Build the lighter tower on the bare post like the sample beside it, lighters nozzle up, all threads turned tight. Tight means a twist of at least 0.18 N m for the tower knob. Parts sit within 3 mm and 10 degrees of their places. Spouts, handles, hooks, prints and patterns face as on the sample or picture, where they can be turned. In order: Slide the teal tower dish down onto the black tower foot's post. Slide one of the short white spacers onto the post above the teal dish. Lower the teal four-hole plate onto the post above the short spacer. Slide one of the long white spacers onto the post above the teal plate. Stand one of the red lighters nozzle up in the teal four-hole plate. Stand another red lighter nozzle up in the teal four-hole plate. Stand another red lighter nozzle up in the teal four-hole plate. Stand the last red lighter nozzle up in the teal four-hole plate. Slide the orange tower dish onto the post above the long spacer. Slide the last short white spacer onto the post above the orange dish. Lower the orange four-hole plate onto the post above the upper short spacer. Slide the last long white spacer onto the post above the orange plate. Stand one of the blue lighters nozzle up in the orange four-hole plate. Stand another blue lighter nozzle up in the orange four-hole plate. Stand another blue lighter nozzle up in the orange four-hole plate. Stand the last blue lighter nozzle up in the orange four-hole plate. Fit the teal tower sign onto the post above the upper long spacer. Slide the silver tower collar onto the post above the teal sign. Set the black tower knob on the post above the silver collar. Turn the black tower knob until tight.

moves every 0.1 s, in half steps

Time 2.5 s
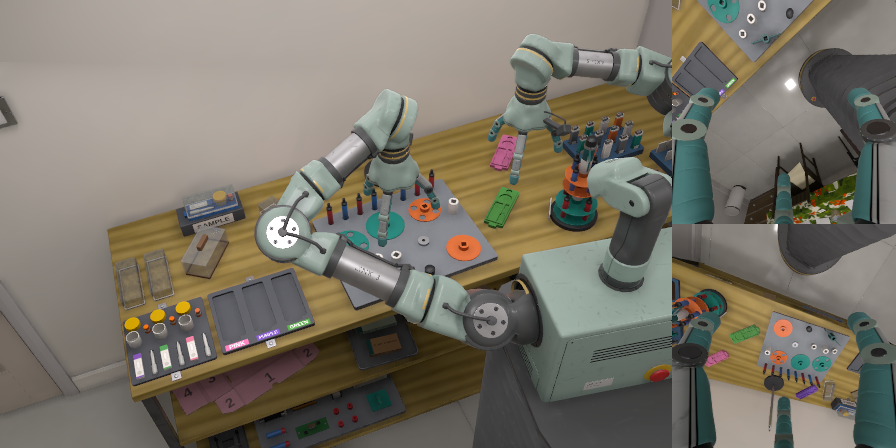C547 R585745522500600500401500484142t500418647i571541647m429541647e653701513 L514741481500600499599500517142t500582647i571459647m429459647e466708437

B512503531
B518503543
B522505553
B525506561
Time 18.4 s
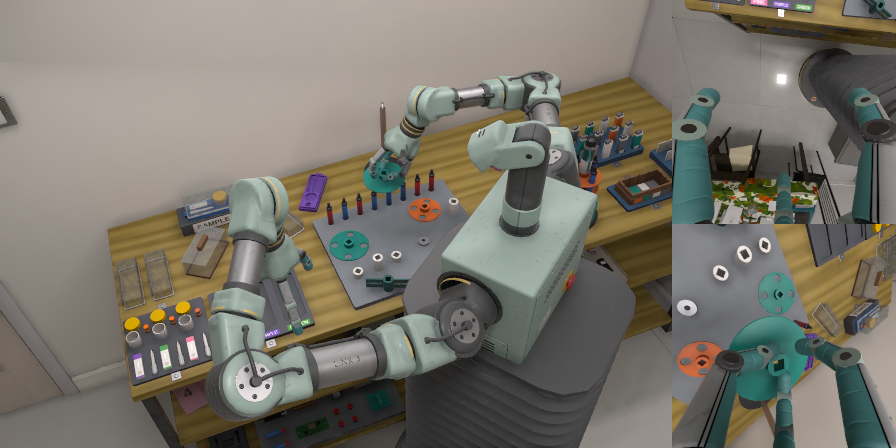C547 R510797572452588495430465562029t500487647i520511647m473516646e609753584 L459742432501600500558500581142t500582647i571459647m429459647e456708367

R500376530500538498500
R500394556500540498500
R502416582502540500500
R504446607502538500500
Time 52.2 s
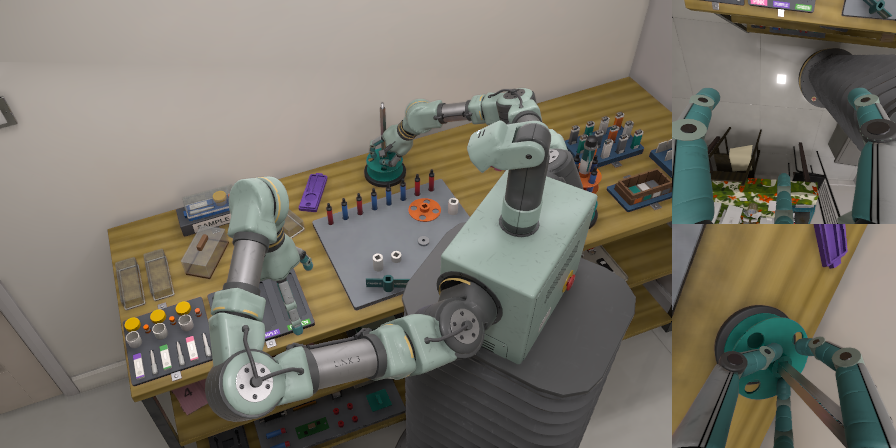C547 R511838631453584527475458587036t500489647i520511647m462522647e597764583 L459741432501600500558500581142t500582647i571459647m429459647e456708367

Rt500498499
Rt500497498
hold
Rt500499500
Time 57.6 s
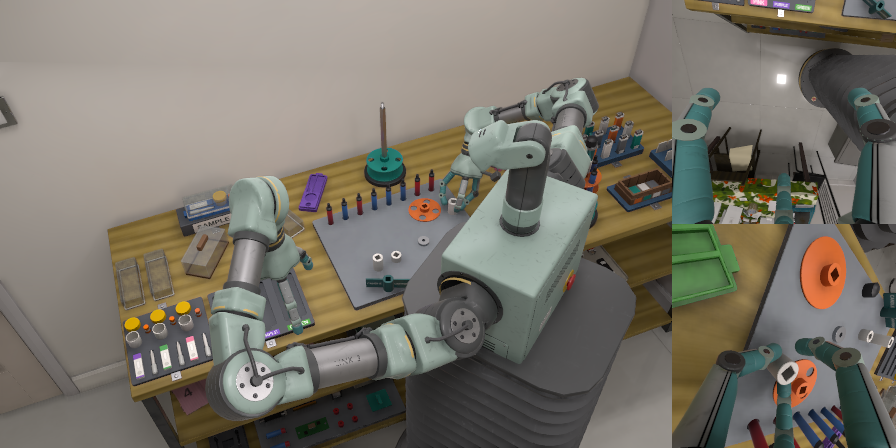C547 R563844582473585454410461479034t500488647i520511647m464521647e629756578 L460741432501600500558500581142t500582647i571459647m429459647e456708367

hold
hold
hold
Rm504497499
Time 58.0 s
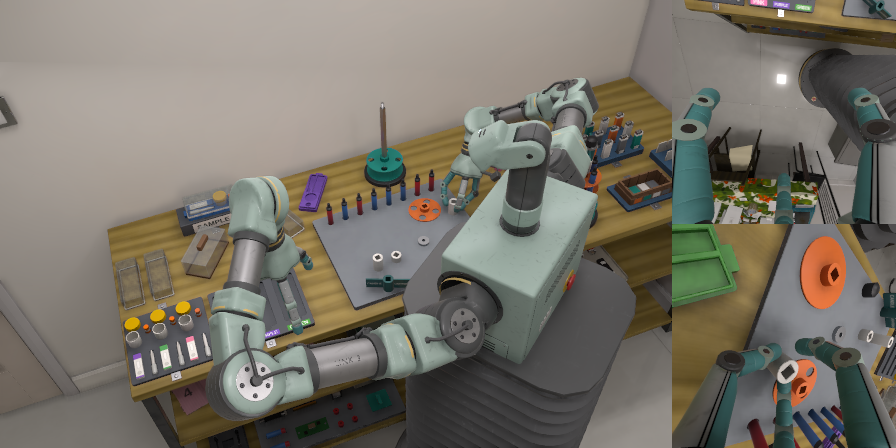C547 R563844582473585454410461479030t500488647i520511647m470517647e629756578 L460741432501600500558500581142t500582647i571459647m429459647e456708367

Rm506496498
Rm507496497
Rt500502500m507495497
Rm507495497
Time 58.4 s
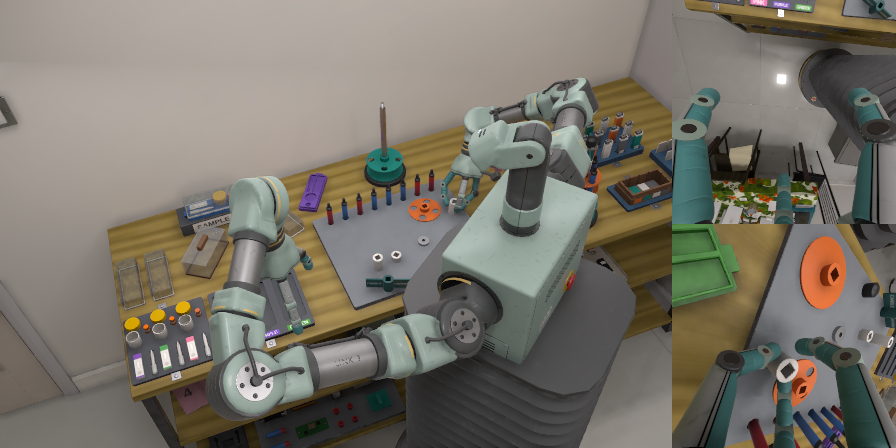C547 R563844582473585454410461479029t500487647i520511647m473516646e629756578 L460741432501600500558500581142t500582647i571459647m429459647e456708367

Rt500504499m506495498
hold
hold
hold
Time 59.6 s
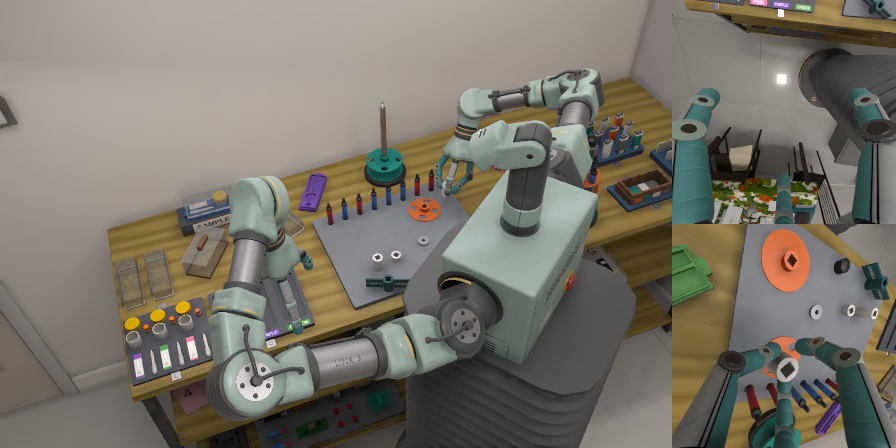C547 R556826583474589463405470496029t500487648i520511647m473516646e632749578 L460741432501600500558500581142t500582647i571459647m429459647e456708367

R452444503507542486500
R454444503507542486500
R456446505507542488500
R455446507507542488500
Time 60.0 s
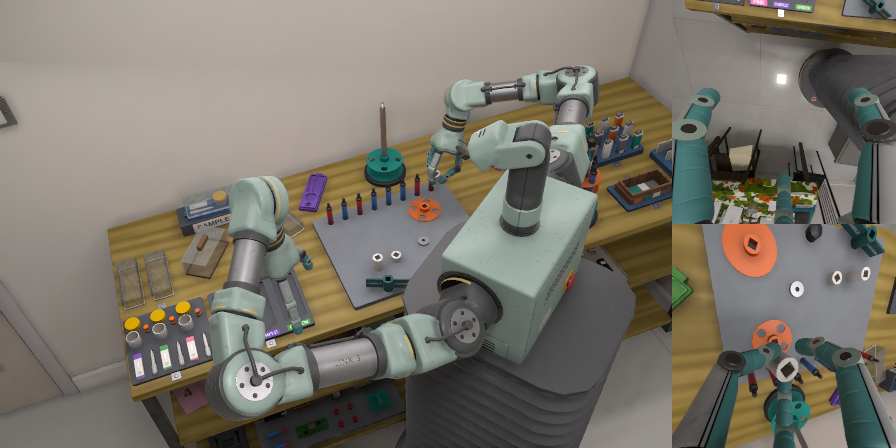C547 R547817584473593474405478520029t500487648i520511647m473516646e629747579 L459741432501600500558500581142t500582647i571459647m429459647e456708367

R457448511509542491500
R457450515509542491500
R459452519509544493500
R460454523506544494500
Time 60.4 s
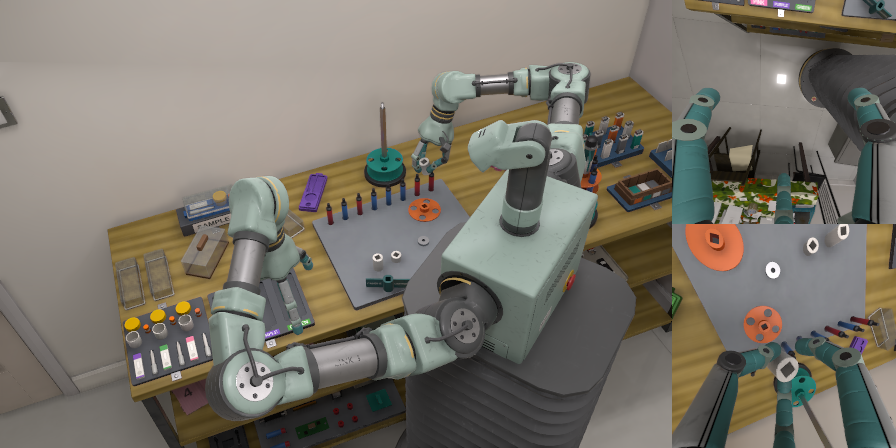C547 R539808588473595486412482544029t500487648i520511647m473516646e623746581 L459741432501600500558500581142t500582647i571459647m429459647e456708367

R462454527508544497500
R464456529508544499500
R465456534508544499500
R467458538508544499500e461482511
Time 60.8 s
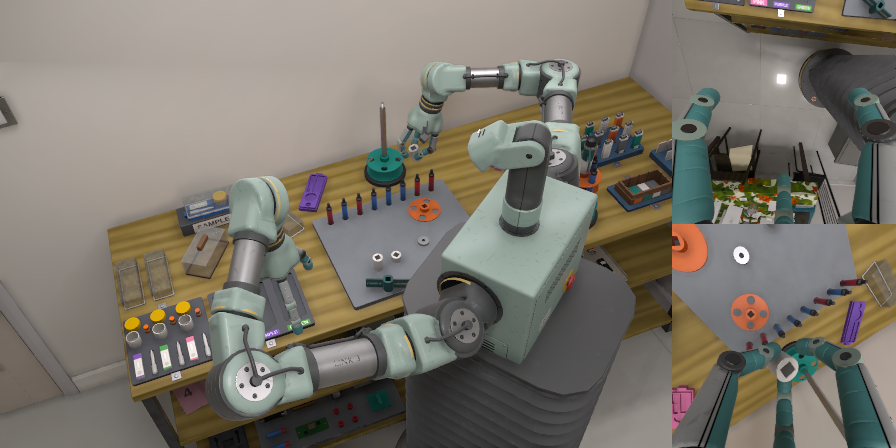C547 R532801594473596498427481565029t500487648i520511647m473516646e617745583 L459741432501600500558500581142t500582647i571459647m429459647e456708367

R469460542508544501500
R471460544510544503500
R473462546510544505500
R472462550510542505500
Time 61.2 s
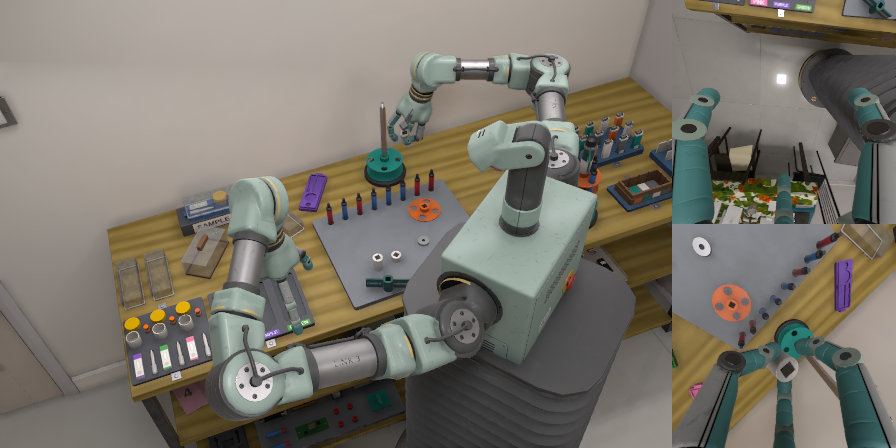C547 R526794602473596511448476582029t500487648i520511647m473516646e611742585 L459741432501600500558500581142t500582647i571459647m429459647e456708367

R474462550508542507500
R474462552507542509500
R474462550509542509500
R472462552509542511500
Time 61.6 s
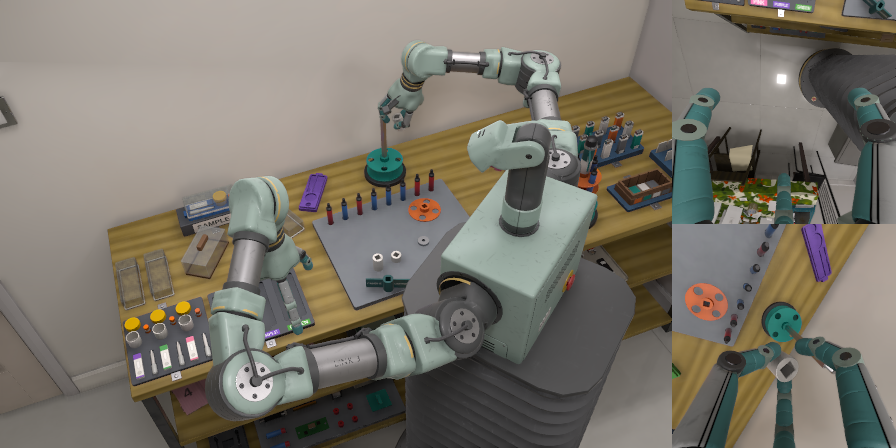C547 R521787612474594522472470591029t500487648i520511647m473516646e605739585 L459741432501600500558500581142t500582647i571459647m429459647e456708367

R474462550509542511500
R474462550509542513500
R476460550509540515500
R476462552509540517500
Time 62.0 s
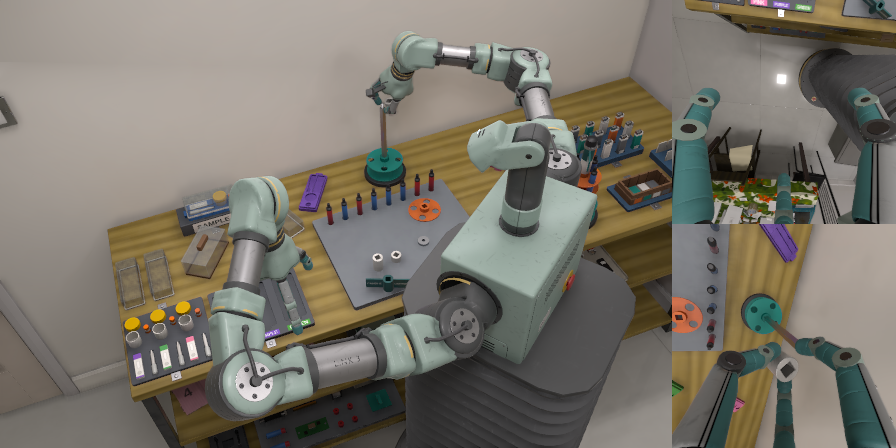C547 R516781622474590534500465594029t500487648i520511647m473516646e599737586 L459741432501600500558500581142t500582647i571459647m429459647e456708367

R476462552509540517500
R476468548509538517500
R483486537509530513500
R490506523505518508500
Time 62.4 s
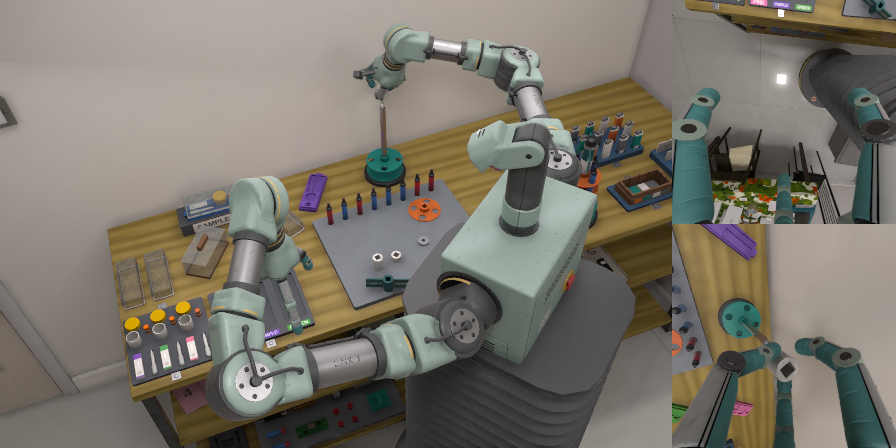C547 R511776632475586545525461589029t500487648i520511647m473516646e593736586 L459741432501600500558500581142t500582647i571459647m429459647e456708367

R497512510504508504500
R500506502
hold
hold
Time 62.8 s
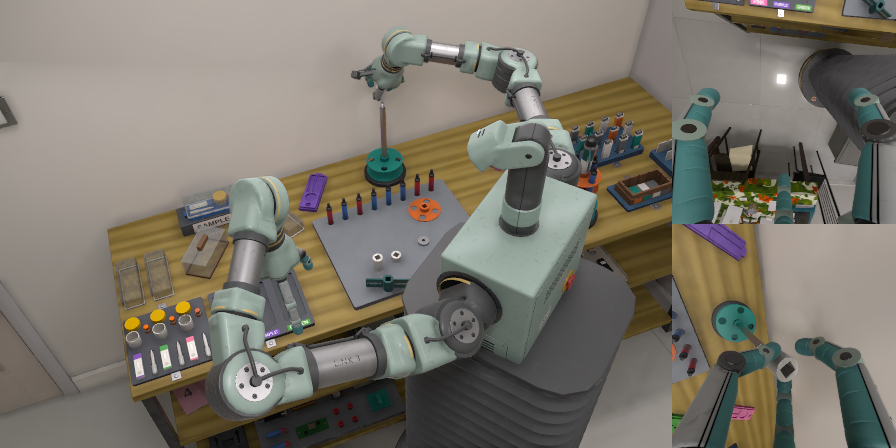C547 R511777634475585547529461587029t500487648i520511647m473516646e593737586 L460741432501600500558500581142t500582647i571459647m429459647e456708367

hold
R504504496493500514500
R506510496488500523500
R508516499488500521500
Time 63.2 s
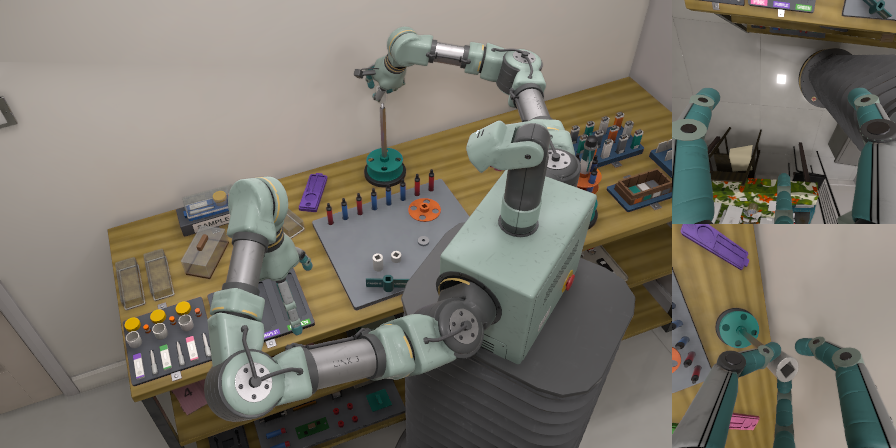C547 R511779633468584543532467589029t500487648i520511647m473516646e596738586 L459742432501600500558500581142t500582647i571459647m429459647e456708367

R506518498493500512500
R502522498
R500524498
R500522498
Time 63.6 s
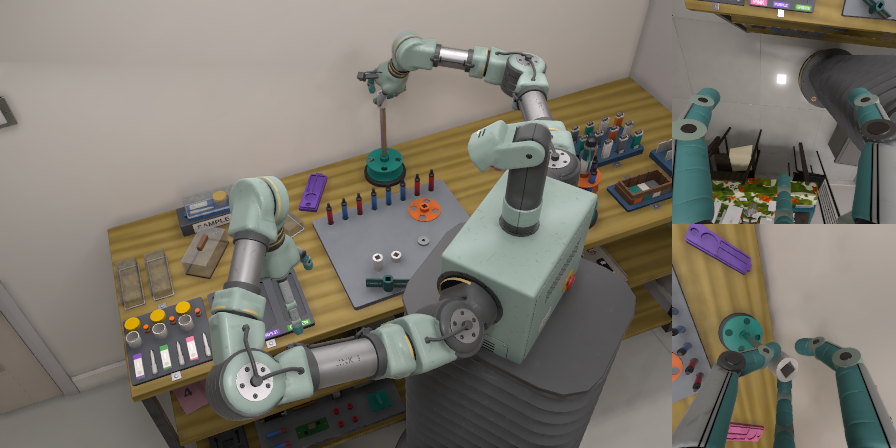C547 R511783633465584541533470589029t500487648i520511647m473516646e598741586 L459741432501600500558500581142t500582647i571459647m429459647e456708367

R500520496
R502512496
hold
R502498498
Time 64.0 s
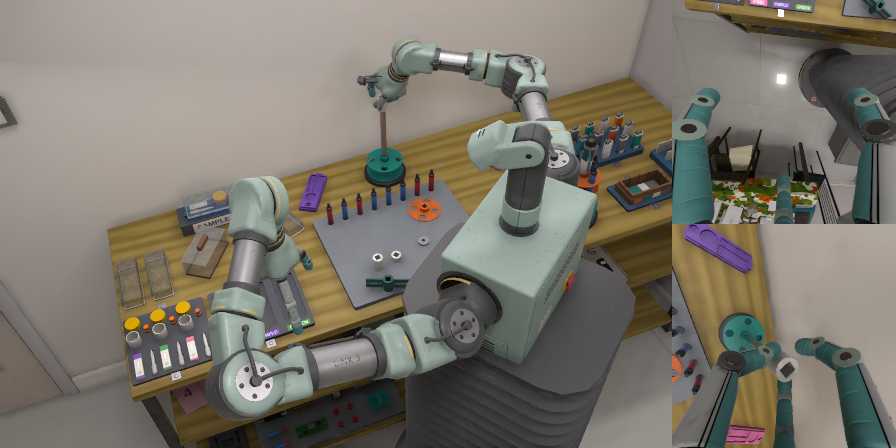C547 R511786633465584541533470589029t500487648i520511647m473516646e598742586 L460741432501600500558500581142t500582647i571459647m429459647e456708367

hold
hold
R500520496502500498500
R500546496506500496500
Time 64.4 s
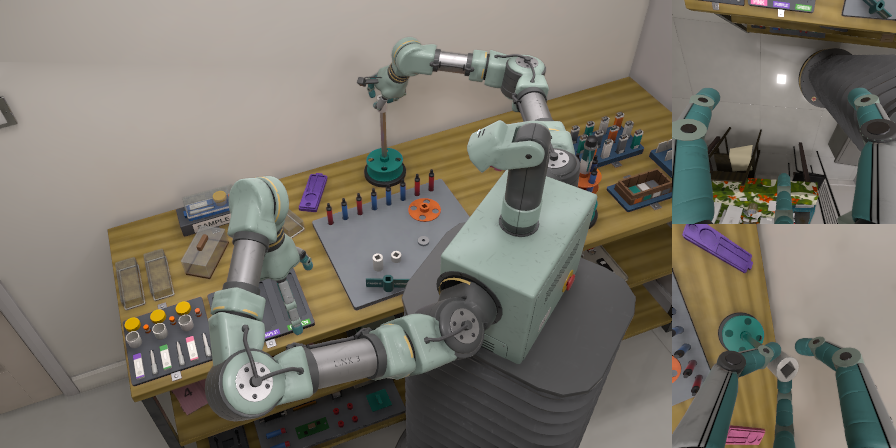C547 R511788633466584542533469589029t500487648i520511647m473516646e598742586 L459741432501600500558500581142t500582647i571459647m429459647e456708367

R500578496506500496500
R500594496506500496500
R500604496e486538497
R500606496
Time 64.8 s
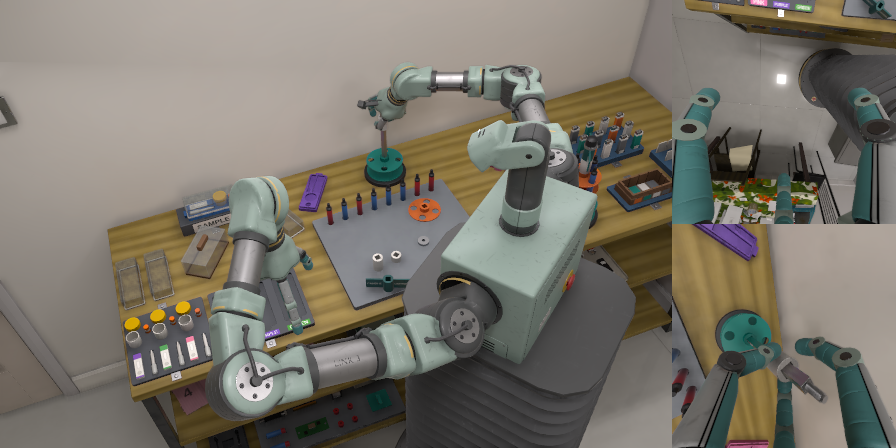C547 R511806633468584544532466588028t500488648i520511647m473516646e597749585 L459741432501600500558500581142t500582647i571459647m429459647e456708367

R502606498
R502606496
R502592496
R502574496
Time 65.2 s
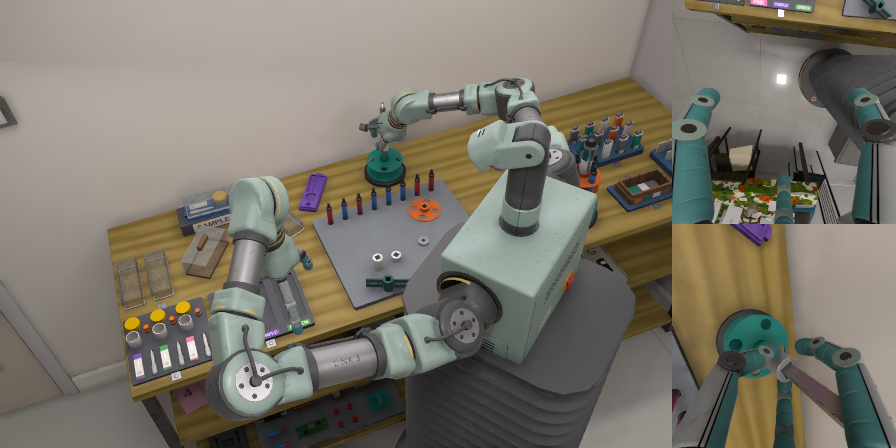C547 R511824633468584544532466588028t500488648i520511647m473516646e595757584 L459741432501600500558500581142t500582647i571459647m429459647e456708367

R500550498
R500532498
R500514498
hold
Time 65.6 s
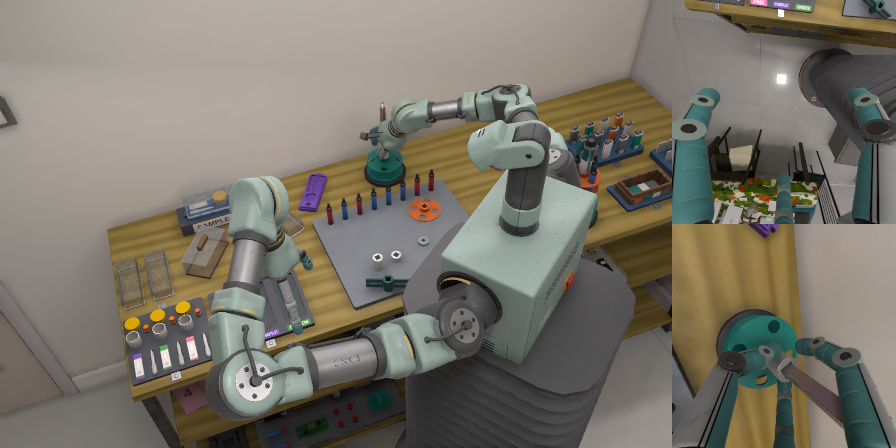C547 R511831633468583545532465588028t500488648i520511647m473517646e594761583 L459741432501600500558500581142t500582647i571459647m429459647e456708367

hold
Rt500501499m491505500
Rt500501498m489506500
Rt500501497m489506499
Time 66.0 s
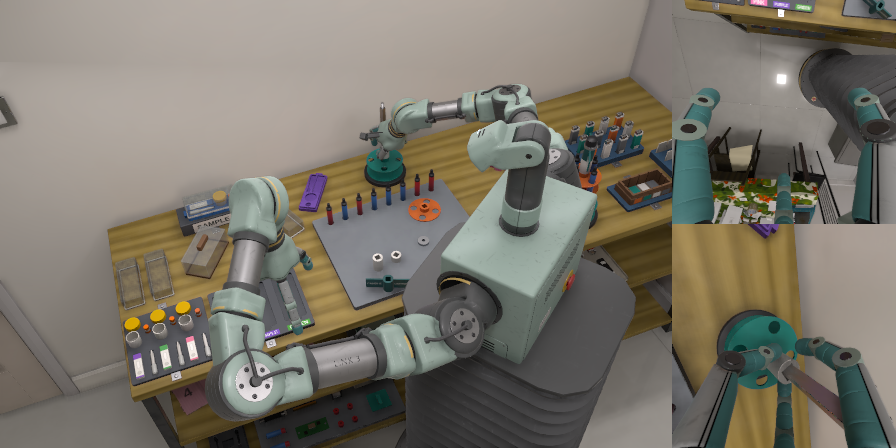C547 R511831633468583544532466588034t500489646i520511647m465521646e594761583 L459741432501600500558500581142t500582647i571459647m429459647e456708367

Rt500500499
Rt500500501m499500500
Rm502499501
Rt500500501m503498501
hold
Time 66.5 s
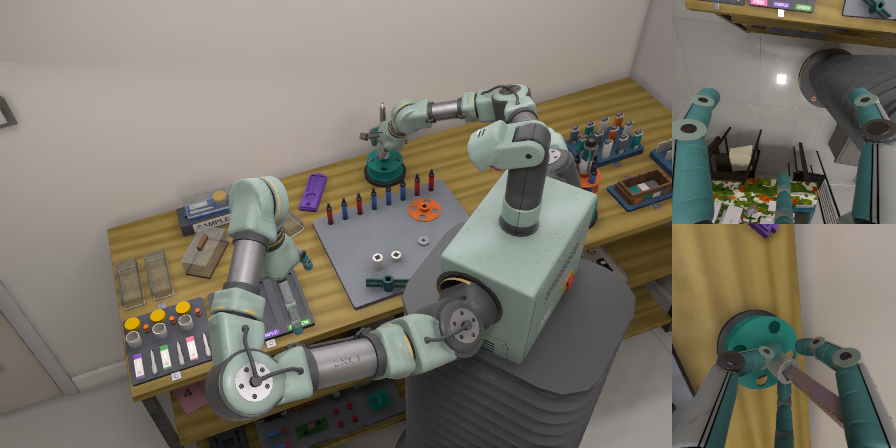C547 R511831633468583545532466588035t500489647i520511647m463522646e594761583 L459741432501600500558500581142t500582647i571459647m429459647e456708367

hold
Rm501500500
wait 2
R507478486
R512458475
R521436463
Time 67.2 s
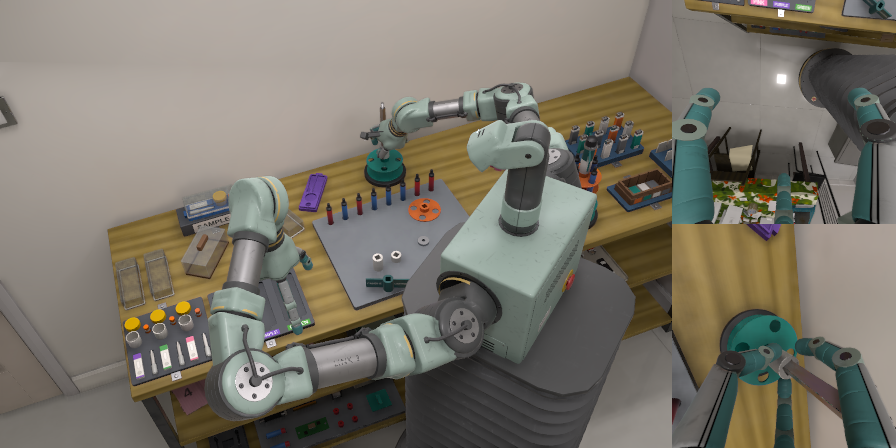C547 R511828631468583545532466588034t500488647i520511647m465521646e596760584 L459741432501600500558500581142t500582647i571459647m429459647e456708367

R527426460
R527432464m500499500
R520448471
R511470483
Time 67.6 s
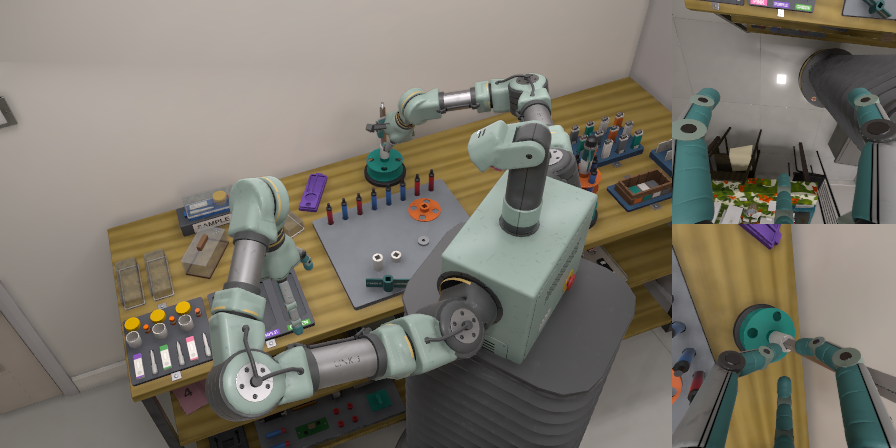C547 R516816625467583545532465588034t500489647i520511647m465521646e603754584 L460741432501600500558500581142t500582647i571459647m429459647e456708367

hold
hold
hold
hold
